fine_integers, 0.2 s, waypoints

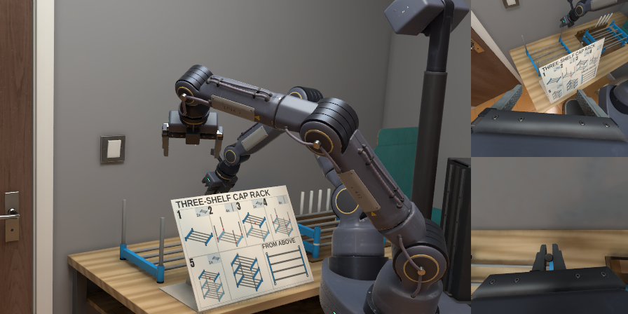R 414 -700 156, 34 -48 -81, -82 -58 0, 11. L 522 -103 423, -4 -65 -76, -100 6 0, 110. Base. Camera 631 1385 677, -14 -97 -17, -99 13 6
41383,-70027,15632,24379,-12622,7921,1111,52189,-10329,42274,17496,-18478,6507,11000,0,0,0

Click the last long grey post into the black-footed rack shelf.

41417,-69933,15031,24457,-12619,7714,5382,52213,-10361,42260,17631,-18402,6515,11000,9,10,2
